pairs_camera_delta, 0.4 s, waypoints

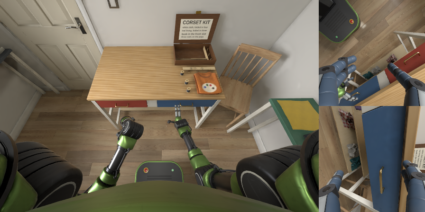R 146 65 1039, -1 -55 84, 0 -84 -55, 126, tips 0 -75 145, 12 77 146, -12 75 146. L -170 137 780, 0 34 94, -71 -66 24, 71, tips 0 45 145, 12 -43 146, -12 -43 146. Base. Head 0 60. Camera 1647, 0 -50 -87

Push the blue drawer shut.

R: position x=+5 y=+38 z=-55 rotation rx=-6.1 ry=+0.2 rz=+0.3 thumb thumb_x=+0 thumb_y=+1 thumb_z=+0 index index_x=+0 index_y=-3 index_z=+1 middle middle_x=+0 middle_y=-1 middle_z=+0 | L: rotation rx=+0.0 ry=+0.0 rz=+0.0 grip=+1 thumb thumb_x=+0 thumb_y=+0 thumb_z=+0 index index_x=+0 index_y=+0 index_z=+0 middle middle_x=+0 middle_y=+0 middle_z=+0 | base forward=+0 left=+0 turn_left=+0.0 | head pan=+0.1 tilt=+0.0
